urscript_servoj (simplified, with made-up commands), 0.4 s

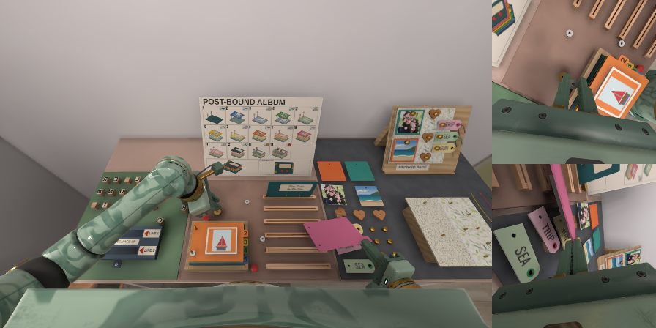R joints -41 2 24 108 100 -35 -165, 259 -350 856, 88 13 -46, 46 4 89, 1. L joints 20 28 -43 111 71 -99 7, 367 91 903, 12 -35 -93, -95 -30 -1, 14. Torso joints 445. Base. Head 0 54. Camera 107 0 1472, 58 0 -81, 0 -100 0
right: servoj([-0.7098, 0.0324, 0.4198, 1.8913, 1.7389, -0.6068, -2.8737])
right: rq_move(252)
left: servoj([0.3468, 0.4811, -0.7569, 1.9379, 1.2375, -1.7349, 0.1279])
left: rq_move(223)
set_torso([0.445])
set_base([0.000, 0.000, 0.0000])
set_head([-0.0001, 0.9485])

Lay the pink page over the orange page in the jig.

right: servoj([-0.8271, 0.0759, 0.4503, 2.1818, 1.4799, -0.6134, -2.4668])
right: rq_move(255)
left: servoj([0.2873, 0.7085, -0.7210, 2.1272, 1.4549, -1.7521, -0.0662])
left: rq_move(255)
set_head([0.0025, 0.9474])
